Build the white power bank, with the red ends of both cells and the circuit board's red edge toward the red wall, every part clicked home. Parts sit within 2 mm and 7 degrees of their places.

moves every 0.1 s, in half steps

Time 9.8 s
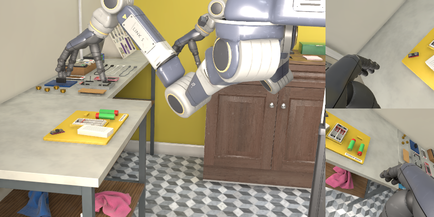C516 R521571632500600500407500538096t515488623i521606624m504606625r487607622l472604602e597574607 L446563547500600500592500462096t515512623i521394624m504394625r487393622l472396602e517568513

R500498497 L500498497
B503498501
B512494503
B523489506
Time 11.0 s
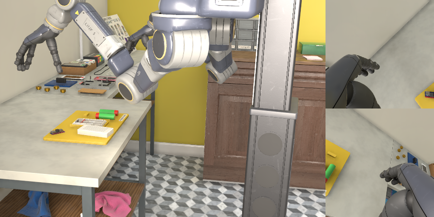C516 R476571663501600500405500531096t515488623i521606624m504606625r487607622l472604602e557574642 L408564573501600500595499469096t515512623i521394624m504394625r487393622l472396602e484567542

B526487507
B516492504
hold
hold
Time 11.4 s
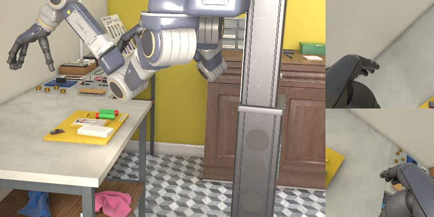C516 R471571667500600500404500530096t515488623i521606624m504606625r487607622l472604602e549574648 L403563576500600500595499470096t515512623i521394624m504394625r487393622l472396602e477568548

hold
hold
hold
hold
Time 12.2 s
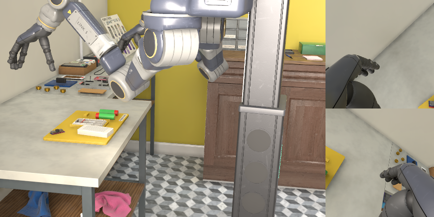C516 R471571667500600500404500530096t515488623i521606624m504606625r487607622l472604602e549574648 L404563575500600500595500470096t515512623i521394624m504394625r487393622l472396602e477567547

hold
Ri499500500m500490500r500497501
Ri497500500m500466493r500476499l501488505
Ri495500500m501445471r501442481l505457504
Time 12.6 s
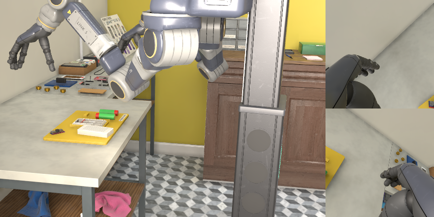C516 R471571667500600500404500530092t515488623i519606624m504584623r487592622l472598605e549574648 L403563575500600500595500470096t515512623i521394624m504394625r487393622l472396602e477567547

Ri495500500m502450457r502439455l507437481
Rm502471461r502460450l506449455
Rm501491479l502476457
Rm501497492r501499488l500497475
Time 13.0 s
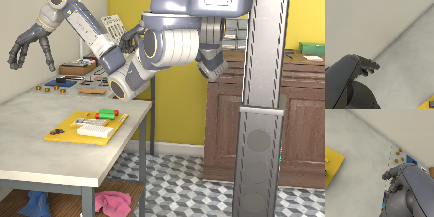C516 R471571667500600500404500530072t515488623i515605624m506544580r489540572l478538565e549574648 L404563575500600500595500470096t515512623i521394624m504394625r487393622l472396602e477567547

Rm500499494l500500494
Rm500500495r501500498l501500498
R496500491t500506502i500488502r500501495l501501497
R487508475500504500500t500512501i500483498
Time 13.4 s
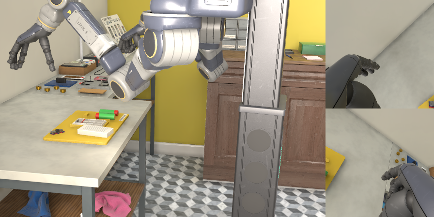C516 R470572666500600500405500530066t515490624i515599625m506544574r490540568l479539561e549574648 L404563575500600500595500470096t515512623i521394624m504394625r487393622l472396602e477567547

R474518455500510500500t500511501i500484497r500500497
R457528433500514500500t500511499i500488488
R445534419500516500500t500509495i501488484
R440538410500518500500t500511489i501489487e451518491
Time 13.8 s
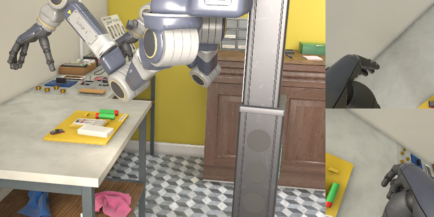C516 R460579651501600500409501540041t515506622i516579611m506544574r490540566l479539560e542579646 L403563575500600500595500470096t515512623i521394624m504394625r487393622l472396602e477567547

R441540407500520500500t500512483i501490493e444514491
R441538407501520502500t500510486i501490499e438514488
R441538407501518502500t501511492i501495500
R441540407500518500500t501511497i500495500
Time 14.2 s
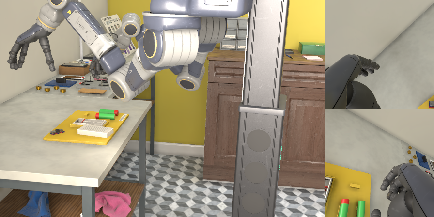C516 R446588630500600500415500553022t516519607i517569608m506544574r490540566l479539560e529582643 L404563575500600500595500470096t515512623i521394624m504394625r487393622l472396602e477567547

R439540409500520500500t501510500i500499500
R439540409500520500500t500499499i500497499m500500499r500500499e413500472
R441540407500518500500t500496500i500498500m500500501r499500500e415496467
R441538407500518500500t500501500m500500501e414496455
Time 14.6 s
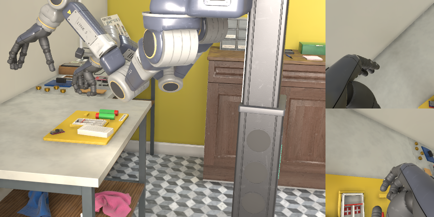C516 R432597610501600500424501565019t517522606i517567607m506543574r490540566l479539560e510582637 L403563575500600500595500470096t515512623i521394624m504394625r487393622l472396602e477568548

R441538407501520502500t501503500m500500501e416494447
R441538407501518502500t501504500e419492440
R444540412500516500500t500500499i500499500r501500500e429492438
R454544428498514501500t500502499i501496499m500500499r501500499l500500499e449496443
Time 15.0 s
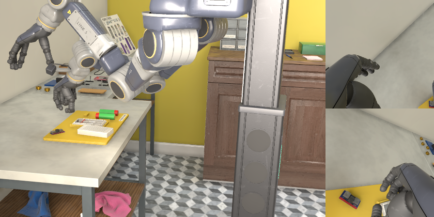C516 R419606591501600500434500575014t517525606i517566608m506543575r490540566l479539560e492581624 L403563575500600500595500470096t515512623i521394624m504394625r487393622l472396602e477567547

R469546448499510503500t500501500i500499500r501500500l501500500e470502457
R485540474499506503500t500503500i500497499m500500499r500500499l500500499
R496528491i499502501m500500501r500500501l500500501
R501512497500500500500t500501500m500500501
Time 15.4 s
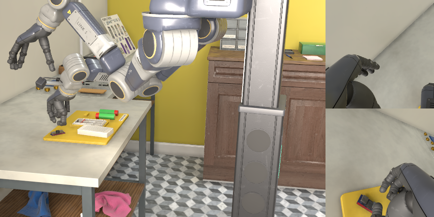C516 R416614586500600500437500578011t517528606i518565608m506543574r490540566l479539559e488582617 L404563575500600500595500470096t515512623i521394624m504394625r487393622l472396602e477568548

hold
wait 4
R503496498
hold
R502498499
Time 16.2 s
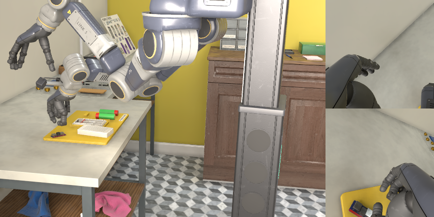C516 R416614586500600500437500577012t517528606i517566608m506543575r490540566l479539560e488582617 L403563575500600500595500470096t515512623i521394624m504394625r487393622l472396602e477568548

hold
hold
R507492486500502500500
R512486471500504500500
R510494467500504500500
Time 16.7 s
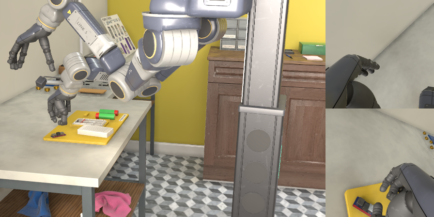C516 R417612582500600500438500579012t517528606i517566608m506543575r490540566l479539560e487582616 L404563575500600500595500470096t515512623i521394624m504394625r487393622l472396602e477568548

R508506476500504500500
R507508486
R504504495
hold
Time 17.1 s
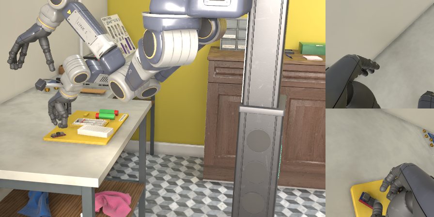C516 R418614580500600500439500580012t517528606i517566608m506543575r490540566l479539560e487582613 L403563575500600500595500470096t515512623i521394624m504394625r487393622l472396602e477568548

hold
R501512497
R501526497t501504500i501495499
R501530497501502502500
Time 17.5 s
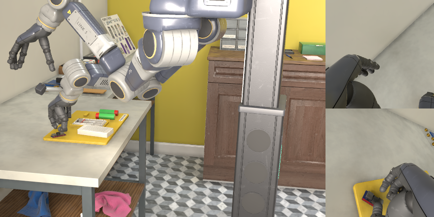C516 R418618580500600500439500580009t518530606i518564608m506543575r490540566l479539560e488583613 L403563575500600500595500470096t515512623i521394624m504394625r487393622l472396602e477568548

R502526499i501495500
R503514498t500503500i501495500
Ri500495500
Ri500495500
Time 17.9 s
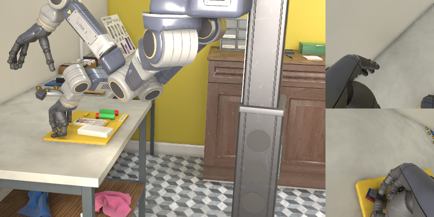C516 R418620580500600500440500580002t518533606i518558608m506543575r490540566l479539560e489585613 L403563575500600500595500470096t515512623i521394624m504394625r487393622l472396602e477567548

Rt499502500i500495500
Rt500499500i500499500
Rt500502499i500497498m500500498r500501498l500500499
Rt501505497i501495496m500500497r500500497l501500497
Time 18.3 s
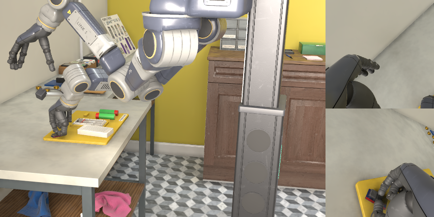C516 R418620580500600500440500580002t518533606i519556608m506543574r490540565l479539560e489585613 L403563575500600500595500470096t515512623i521394624m504394625r487393622l472396602e477568548

Rt501506497i501494496m500500497
Rt501507497i502493496m500500497r500500497
Rm500500497r500500497l501500497
R502498499m500500497
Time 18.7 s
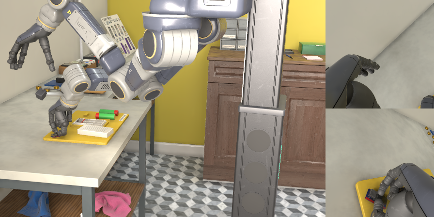C516 R418620580500600500440500580000t518534606i520556608m506543570r491540562l479539556e489585613 L403563575500600500595500470096t515512623i521394624m504394625r487393622l472396602e477568548

R502490499i500493496m500500497r499500497
R500478500500498500500m500500497r499500497l500500498e493488507
R504460507500494500500e494484516
R509452518500486500500m500500497r500501497l500500498e505488530
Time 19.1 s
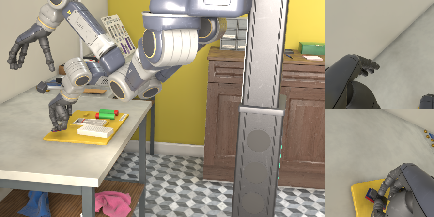C516 R418614581500600500437500578000t518534606i519556608m506543566r490540559l479539554e488583614 L403563575500600500595500470096t515512623i521394624m504394625r487393622l472396602e477567547

R520466549500464500500e542502558
R530484576499444498500e586514585
R536494589499434498500m500501498r500501499l500501499e610516586
R536498589500434500500e616510573
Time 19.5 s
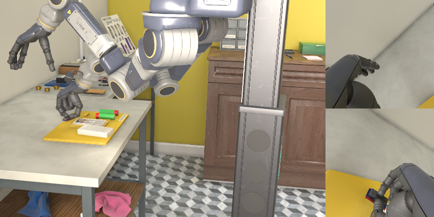C516 R425611598501600500411501545001t518534606i519556608m506544564r490541557l479540552e504585630 L404563576500600500595500470096t515512623i521394624m504394625r487393622l472396602e477567547

R531504578501442502500e605502556
R526510562501454502500m500501499r500501499l500501499e584498539
R515516538500472500500
R507520515500488500500
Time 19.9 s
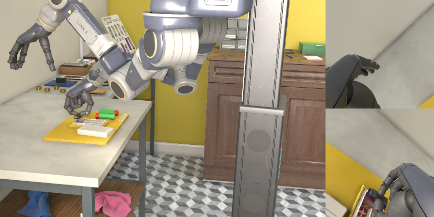C516 R429614610500600500401500517002t518534606i519556608m506545563r490542556l478541551e522585639 L404563575500600500595500470096t515512623i521394624m504394625r487393622l472396602e477567547

R502514503r499501499l500501500
hold
hold
hold
R501504502498494497500
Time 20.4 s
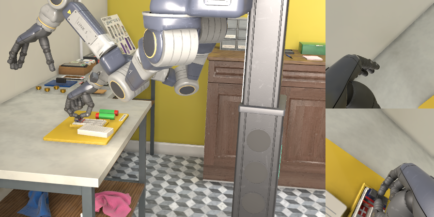C516 R429615610500600500401500516002t518534606i519556608m506545562r490543556l478542551e524586638 L404563575500600500595500470096t515512623i521394624m504394625r487393622l472396602e477567547

R501510502494490494500
R501512502495494496500
R502512499t500505498i501494497
Rt500502499i500498499
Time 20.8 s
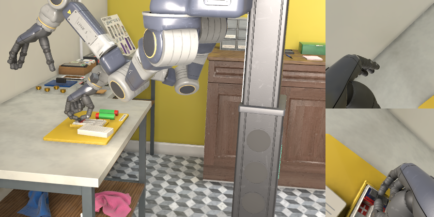C516 R429618611503600497401503512002t518534606i519556608m506545562r490543556l478542551e524585639 L403563576500600500595500470096t515512623i521394624m504394625r487393622l472396602e477567547

Rt500499500i500501500
Rt500498500i500502500
R501502497t500496501i499504500
Rt500496501
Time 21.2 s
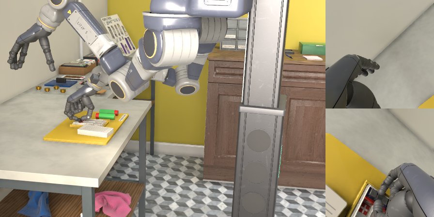C516 R429618610502600497401503512004t518532606i519557607m506545562r490543556l478542551e524585639 L404563575500600500595500470096t515512623i521394624m504394625r487393622l472396602e477567547

Rt500497500i499504501
Rt500500499i499504501
R502500499
Ri499503501
hold
Ri499503501
hold
Ri499502502
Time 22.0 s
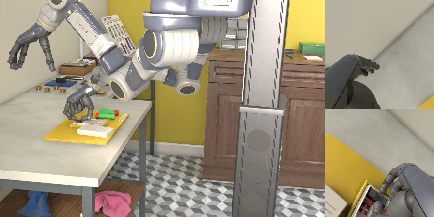C516 R429618611502600497401503512008t518531606i518562607m506545562r490543556l478542551e525585639 L404563575500600500595500470096t515512623i521394624m504394625r487393622l472396602e477567547

hold
R501498497
R503486498
R508474497501500497500
R522470493500500493500i500501499m500499504r500499502l500499501
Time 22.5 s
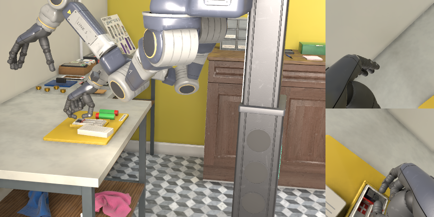C516 R430616611503600497401504512009t518531606i517563609m506545562r490543556l478542551e524585639 L403563575500600500595500470096t515512623i521394624m504394625r487393622l472396602e477567547

R540470488501500487500i500500499m500499506r500498506l501498505
R550472489502500484500r500499505l500499503e499484517
R548478490500500486500t499500501m500500506r501498504l501498505e501484516
R538484492501500487500m500500506r500499505l501499504
